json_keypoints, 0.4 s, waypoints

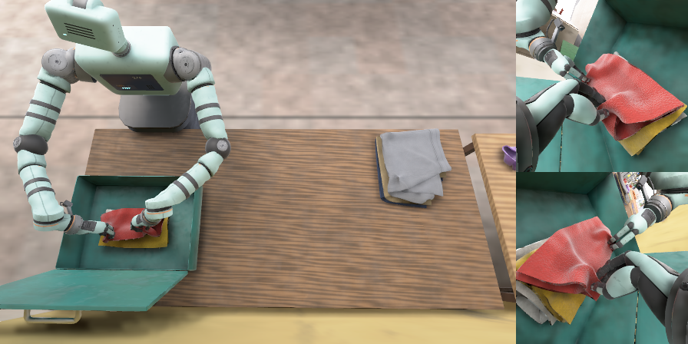R 665 -81 106, 28 0 -96, -5 100 -1, 5, tips 15 33 104, 20 50 105, 4 49 105. L 637 61 102, 26 -1 -97, -7 100 -3, 5, tips 11 -40 102, 18 -54 105, 4 -61 105. Base. Camera 778 482 1135, -33 -1 -94, -1 100 -1
{"right": {"points": [631.7, -81.2, 221.1, 665.4, -93.2, 105.9, 664.2, -68.7, 105.6], "thumb": [14.9, 32.8, 103.7], "index": [19.6, 50.4, 105.1], "middle": [3.9, 49.5, 104.9]}, "left": {"points": [606.6, 61.5, 217.8, 636.5, 73.0, 101.5, 638.2, 48.1, 102.1], "thumb": [10.8, -39.9, 101.7], "index": [17.9, -54.3, 104.8], "middle": [4.0, -60.6, 104.9]}, "base": [0.0, 0.0, 0.000]}

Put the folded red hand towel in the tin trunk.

{"right": {"points": [635.1, -81.9, 219.1, 668.8, -91.9, 103.9, 667.8, -71.9, 103.6], "thumb": [17.4, 63.5, 86.5], "index": [16.2, 29.3, 95.0], "middle": [4.2, 38.5, 99.5]}, "left": {"points": [611.1, 62.4, 215.3, 641.3, 71.6, 99.1, 642.7, 51.6, 99.6], "thumb": [16.9, -63.6, 87.1], "index": [16.7, -34.0, 96.5], "middle": [4.1, -49.6, 101.0]}, "base": [0.1, -0.2, 0.000]}
